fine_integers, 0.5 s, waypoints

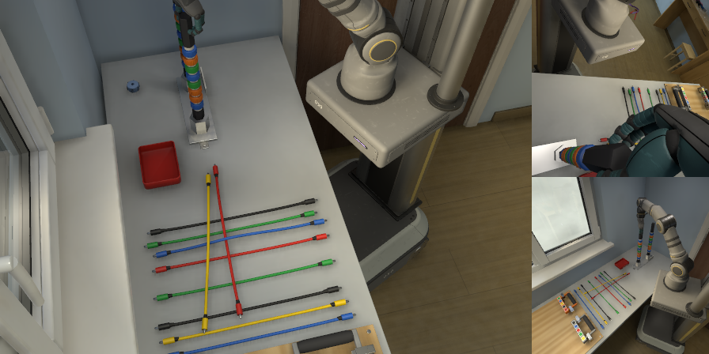R 390 -288 392, 8 -33 -94, -21 92 -34, 28, tips 12 17 105, 21 58 106, 6 58 106. Base. Camera 915 683 1344, -35 -45 -82, -79 61 0
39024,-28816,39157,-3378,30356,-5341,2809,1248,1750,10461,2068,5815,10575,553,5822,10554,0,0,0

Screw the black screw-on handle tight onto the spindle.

39181,-28939,39157,3262,31115,-5445,1017,1467,4258,9651,1809,4595,10145,459,4693,10033,4,12,1
